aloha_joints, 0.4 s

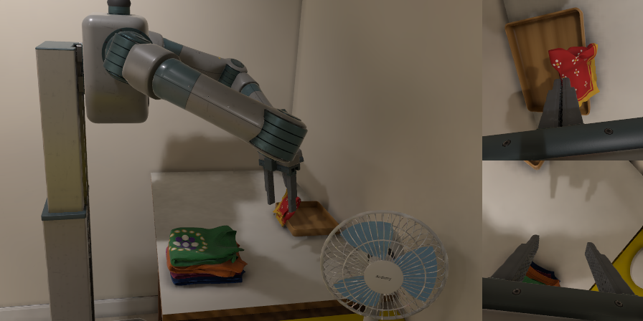R joints 68 45 -91 120 60 -84 52, 519 -214 972, 14 -4 -99, 42 -90 9, 80. L joints 76 16 -111 88 56 -62 -7, 658 38 894, 31 -2 -95, -95 5 -31, 2. Torso joints 888. Base. Camera 33 -1435 1539, 26 91 -32, 96 -26 5
[1.325, 0.286, -1.933, 1.533, 0.982, -1.075, -0.120, 0.02, 1.185, 0.789, -1.589, 2.098, 1.042, -1.463, 0.905, 0.62, 0.888, 0.000, 0.000, 0.000]

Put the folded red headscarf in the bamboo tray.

[1.299, 0.262, -1.930, 1.426, 0.964, -1.017, -0.169, 0.00, 1.185, 0.788, -1.589, 2.098, 1.042, -1.463, 0.905, 0.62, 0.888, 0.000, 0.000, 0.000]
